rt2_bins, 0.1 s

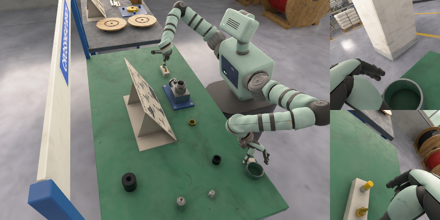R 423 -291 92, 0 -1 -100, -49 -87 1, 60, tips 13 -11 103, 13 88 104, 5 36 62. L 276 513 58, 11 40 -91, 96 -26 0, 81, tips 13 10 103, 18 -89 104, 3 -90 105. Base. Camera 799 834 849, -22 -67 -71, -95 30 1

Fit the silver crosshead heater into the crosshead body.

0 128 128 128 128 128 128 65 128 128 128 128 128 128 128 128 128 128 131 124 128 128 128 0 128 128 128 128 128 128 128 128 128 128 128 128
